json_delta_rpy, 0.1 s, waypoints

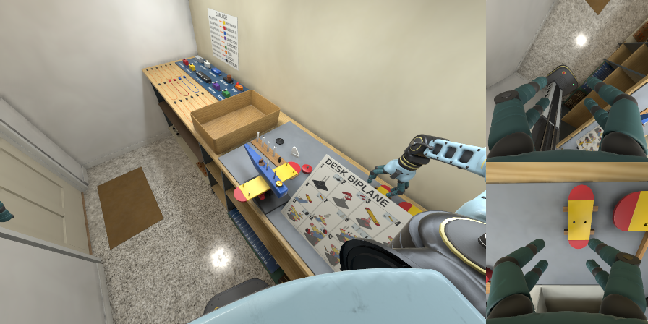R 271 -687 103, 0 3 -100, -97 -26 -1, 62, tips 19 -39 131, 19 38 131, -19 39 131, -19 -39 131. L 360 355 415, 0 0 -100, 81 -59 0, 56, tips 19 36 131, 19 -36 131, -19 -36 131, -19 36 131. Base. Head -21 50. Camera 124 -28 700, 60 -22 -77, -35 -94 0

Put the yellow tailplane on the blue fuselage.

{"right": {"position": {"x": -22.9, "y": -18.1, "z": -15.0}, "rotation": {"roll": -1.4, "pitch": 0.4, "yaw": 0.5}, "grip": 0.57, "thumb": {"thumb_x": 0.0, "thumb_y": -0.7, "thumb_z": 0.0}, "index": {"index_x": 0.0, "index_y": 1.4, "index_z": -0.1}, "middle": {"middle_x": 0.0, "middle_y": 1.4, "middle_z": -0.1}, "ring": {"ring_x": 0.0, "ring_y": -1.4, "ring_z": -0.1}}, "left": {"position": {"x": 1.0, "y": -0.1, "z": -0.8}, "rotation": {"roll": 0.0, "pitch": -0.1, "yaw": 0.0}, "grip": 0.51, "thumb": {"thumb_x": 0.0, "thumb_y": 0.6, "thumb_z": 0.0}, "index": {"index_x": 0.0, "index_y": -0.2, "index_z": 0.0}, "middle": {"middle_x": 0.0, "middle_y": -0.2, "middle_z": 0.0}, "ring": {"ring_x": 0.0, "ring_y": 1.1, "ring_z": 0.0}}, "base": {"forward": 0.2, "left": 0.1, "turn_left": 0.0}}
